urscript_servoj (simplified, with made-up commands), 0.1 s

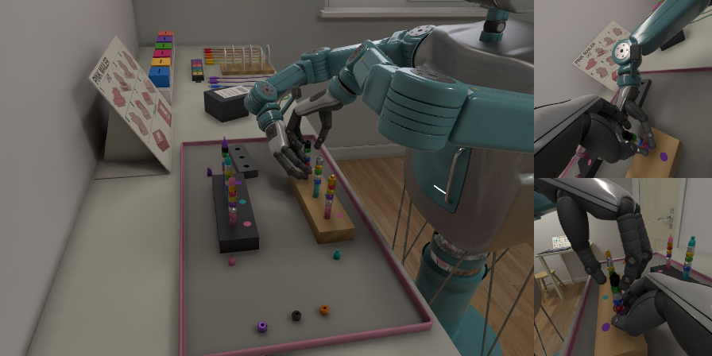R joints 78 44 -77 94 127 -62 -13, 437 -78 64, -65 35 -67, 48 88 -1, 6, tips 15 37 124, 23 56 125, 6 60 125. L joints 113 9 -93 115 62 -80 86, 437 -74 138, 0 0 -100, -91 41 0, 23, tips 15 -28 125, 24 -65 125, 7 -66 125. Torso joints 204. Base. Camera 686 693 547, -17 -83 -54, -98 18 3
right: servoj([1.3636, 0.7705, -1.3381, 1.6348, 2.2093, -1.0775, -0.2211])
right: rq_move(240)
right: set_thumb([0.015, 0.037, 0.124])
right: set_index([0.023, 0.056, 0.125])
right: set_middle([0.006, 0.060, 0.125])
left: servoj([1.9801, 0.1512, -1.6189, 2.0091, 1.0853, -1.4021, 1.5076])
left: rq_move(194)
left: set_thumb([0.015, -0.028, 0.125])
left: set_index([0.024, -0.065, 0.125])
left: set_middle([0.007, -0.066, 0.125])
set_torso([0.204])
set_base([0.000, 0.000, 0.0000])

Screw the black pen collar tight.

right: servoj([1.3657, 0.7720, -1.3378, 1.6383, 2.2094, -1.0774, -0.2176])
right: rq_move(255)
right: set_thumb([0.016, 0.051, 0.119])
right: set_index([0.022, 0.052, 0.123])
right: set_middle([0.005, 0.052, 0.122])
left: servoj([1.9974, -0.0207, -1.6174, 1.8909, 1.1535, -1.7070, 1.9525])
set_torso([0.203])
